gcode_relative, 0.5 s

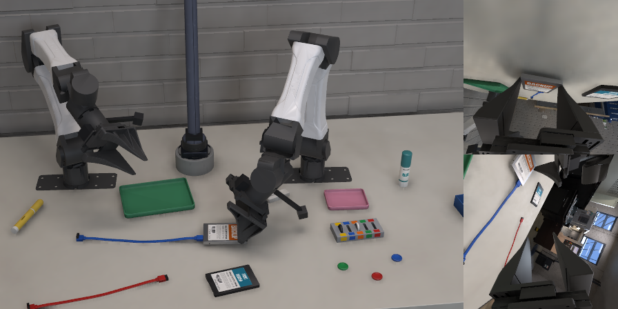R 262 -126 179, 69 55 -47, 7 59 80, 45. L 304 104 19, -1 -64 -77, 100 -2 0, 69. Camera 1703 4 1104, -85 5 -53, 5 100 0

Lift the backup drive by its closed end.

T1 G91 G1 X4.5 Y47.7 Z-8.2 A6.6 B4.3 C-6.3 S33.4
T2 G91 G1 X-15.0 Y-14.3 Z55.5 A-3.7 B6.9 C7.3 S58.8
